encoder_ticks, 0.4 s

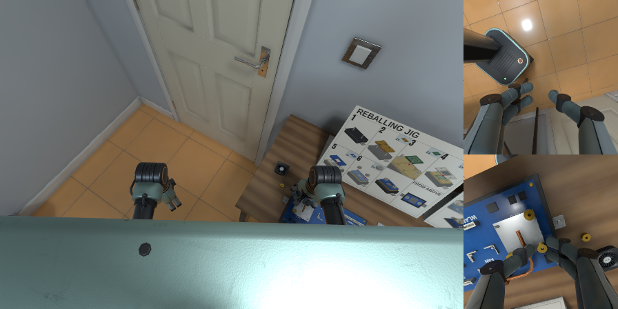R joints -14 4 95 3 -81 -43, 330 -262 49, -1 -1 -100, 73 68 -1, 17, tips 0 -18 145, 12 16 146, -12 17 146. L joints -18 -3 104 -4 -88 -140, 307 231 82, -3 3 -100, 77 64 -1, 24, tips 0 21 145, 12 -20 147, -12 -20 146. Torso joints 932. Base. Camera 113 1 872, 44 1 -90, 3 -100 0
1893,2093,3124,2087,1124,1561,17,0,-18,145,12,16,146,-12,17,146,1845,2018,3232,2002,1046,449,24,0,21,145,12,-20,147,-12,-20,146,932,0,0,2048

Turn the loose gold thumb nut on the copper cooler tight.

1894,2094,3125,2088,1127,952,17,0,-17,145,12,16,146,-12,16,146,1845,2018,3232,2002,1046,449,24,0,21,145,12,-20,147,-12,-20,147,932,0,0,2048
